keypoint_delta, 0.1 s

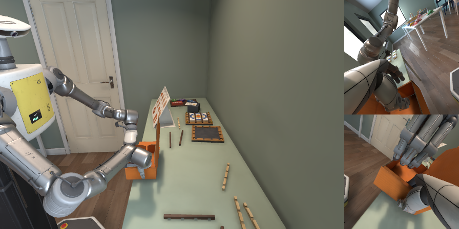R -171 718 825, 0 100 -1, -5 1 100, 3, tips 19 53 131, 25 72 135, 7 72 133, -11 71 130. L -250 620 876, 1 99 -13, -12 13 98, 48, tips 13 -19 134, 25 -82 135, 6 -84 135, -11 -84 131. Base. Camera 1524, -1 39 92, 100 2 0

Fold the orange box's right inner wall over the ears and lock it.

R500500500500500505500500496t495526485i498478492m500490495r499498500 L500515495502499492501499501t500500500i500499500m500501500r500500500
